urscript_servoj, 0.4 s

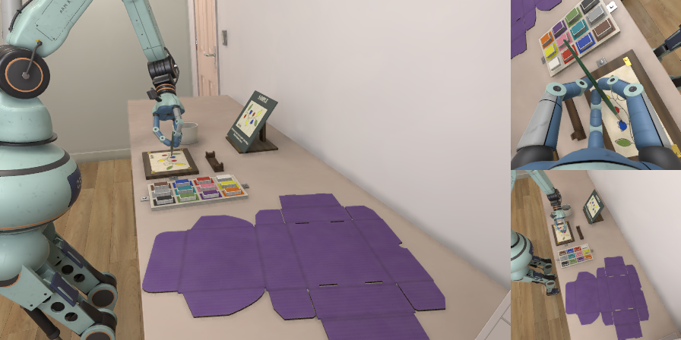R joints -26 28 124 -51 56 -49, 337 9 90, 0 -67 -74, -48 65 -59, 10, tips 0 -13 146, 10 6 145, -11 7 146. Torso joints 278. Base. Camera 237 -1127 418, 28 89 -35, 96 -30 0
servoj([-0.4541, 0.4941, 2.1710, -0.8944, 0.9754, -0.8525])
rq_move(238)
set_thumb([0.000, -0.013, 0.146])
set_index([0.010, 0.006, 0.145])
set_middle([-0.011, 0.007, 0.146])
set_torso([0.278])
set_base([0.000, 0.000, 0.0000])

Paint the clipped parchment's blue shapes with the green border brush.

servoj([-0.5286, 0.4379, 2.0830, -0.7992, 1.1317, -0.9403])
rq_move(255)
set_thumb([0.000, -0.012, 0.146])
set_index([0.006, 0.003, 0.143])
set_middle([-0.009, 0.007, 0.146])
